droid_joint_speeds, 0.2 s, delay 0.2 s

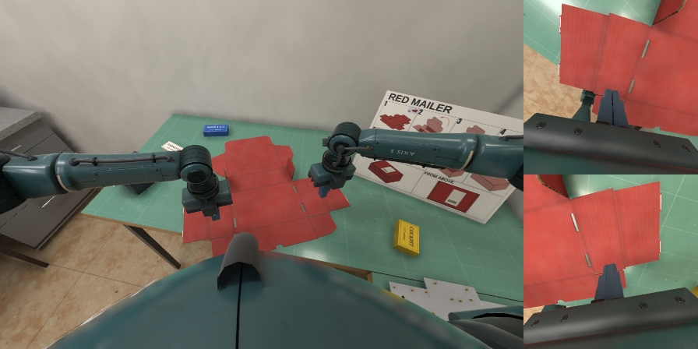R joints 78 50 -96 105 -102 77 -134, 436 -223 71, 0 0 -100, 18 -98 0, 0. L joints 77 35 -98 112 73 -80 89, 384 102 71, 1 0 -100, 17 -99 1, 0. Torso joints 426. Base. Head -5 49. Camera 107 -7 551, 66 -5 -75, -8 -100 0

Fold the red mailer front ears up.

[-0.09, 0.40, -0.06, 0.29, -0.11, -0.11, -0.08, 0.99, -0.12, 0.25, -0.10, 0.42, -0.25, 0.00, 0.21, 0.95, 0.000, 0.000, 0.000, 0.00, 0.00, 0.00]
